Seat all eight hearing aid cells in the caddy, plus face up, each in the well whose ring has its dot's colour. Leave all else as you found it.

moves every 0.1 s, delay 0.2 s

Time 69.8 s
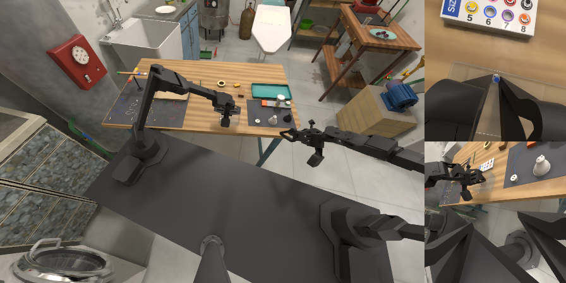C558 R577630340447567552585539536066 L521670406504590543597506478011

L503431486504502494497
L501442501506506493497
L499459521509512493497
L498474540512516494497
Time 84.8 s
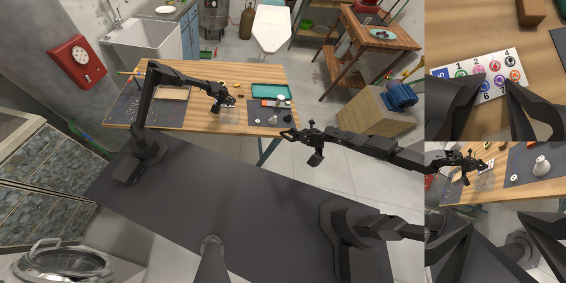C558 R577630340447567552585539536066 L523668427525586544580507440030

L477464484507497498504
L479473482511496497500
L484477482514496497504
L487480484515498496500
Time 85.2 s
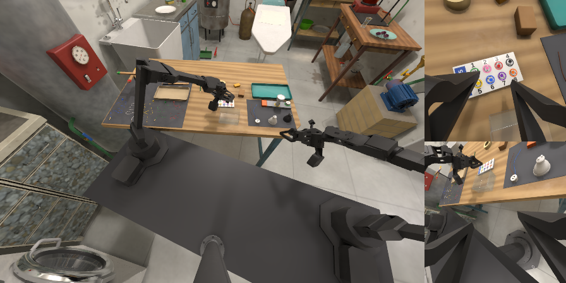C558 R577630340447567552585539536066 L518658425525585547581508442047

L488481486515500495504
L488482489514502493500
L487483490513504492504
L486484490511505492500
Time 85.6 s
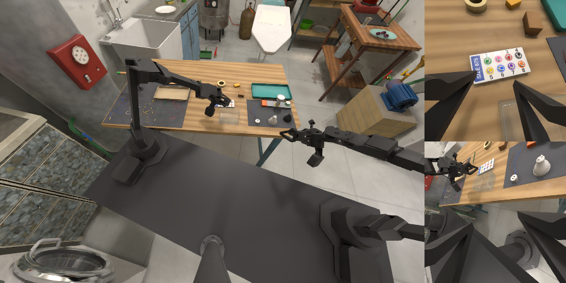C558 R577630340447567552585539536066 L512657419523578558585513449055

L484485491509506492504
L484486490506507492500
L484487490504508492500
L485488493502508493500
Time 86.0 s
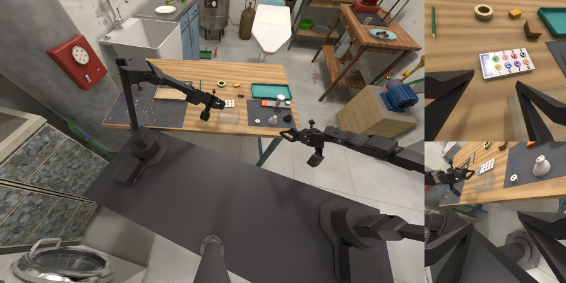C558 R577630340447567552585539536066 L506655416530569565585511449063

L487489495501507494503
L490489497
L493490497501504497500
hold
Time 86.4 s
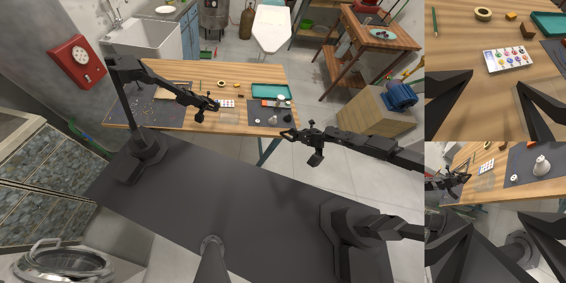C558 R577630340447567552585539536066 L501655412539567563582506443066

hold
hold
hold
hold
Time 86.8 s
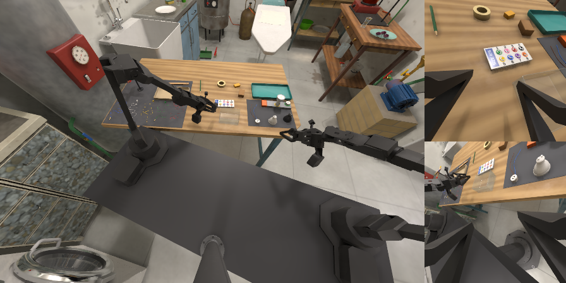C558 R577630340447567552585539536066 L499655411541567562580506440066

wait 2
L507494506502499499494
L514497509502497501500
L521499514502495503494
L527500516501493504500
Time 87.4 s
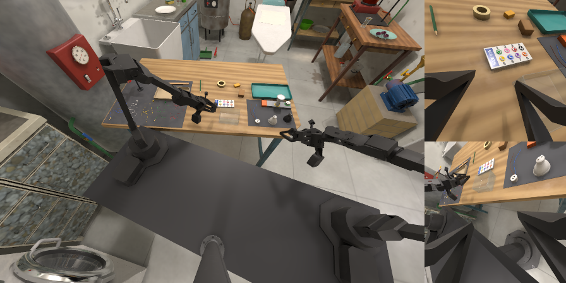C558 R577630340447567552585539536066 L500655412540567562580507441060

L529500519499492504494
L528500521497491503500
L526500523495491503494
L525499523493492502500
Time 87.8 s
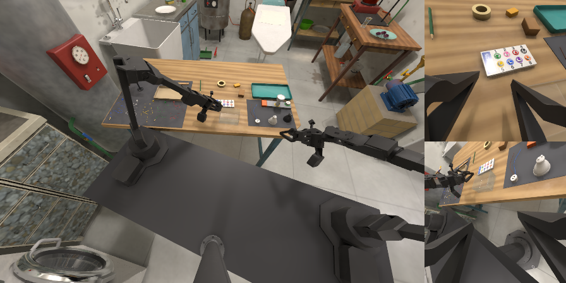C558 R577630340447567552585539536066 L506658417531570564583513446048

L525499523491494502494
L524499523489496500500
L523499521489498499494
L522499518489499497500
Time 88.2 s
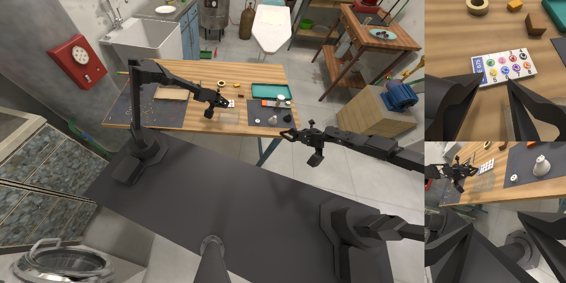C558 R577630340447567552585539536066 L513660423523577559584514448036

L520501511492499497494
L517503504495499496500
L512505499497499497494
L508505496499500498500
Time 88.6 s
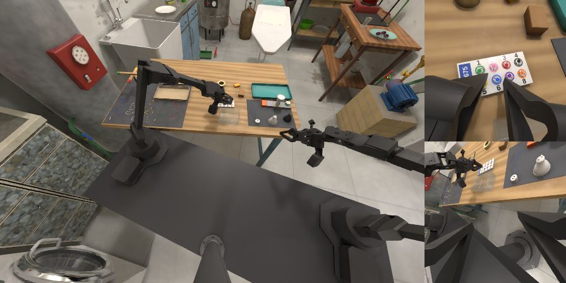C558 R577630340447567552585539536066 L518663426523583551585508448024

L507501497500501498494
L507497498
L506495499501501498496
hold
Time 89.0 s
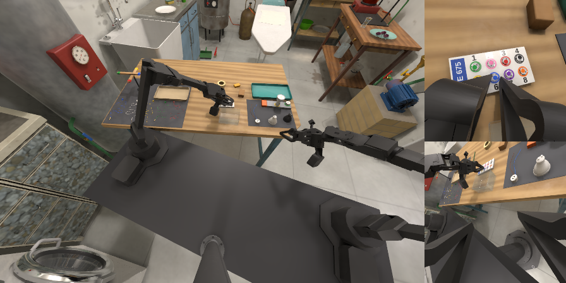C558 R577630340447567552585539536066 L519666425523584549585507448012

L504494500501500499497
hold
L504494500
hold
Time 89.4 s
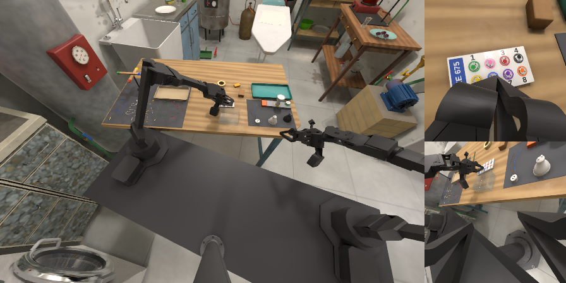C558 R577630340447567552585539536066 L519667425523584549585507448000

hold
L507494497501502498500
L509495495
L509496495501503499500
L507497496
L504497499500501500500
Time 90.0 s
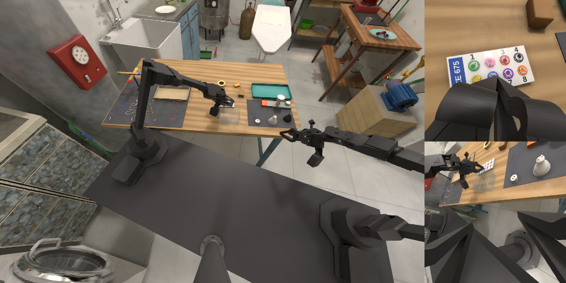C558 R577630340447567552585539536066 L519667425523584549585507448000

L502497502
hold
hold
L502495505501499498500
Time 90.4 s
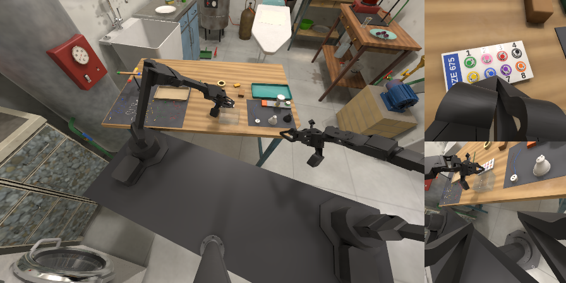C558 R577630340447567552585539536066 L519668424523585548584508446000

L501495508
L501494510501499497500
L500494511
hold
hold
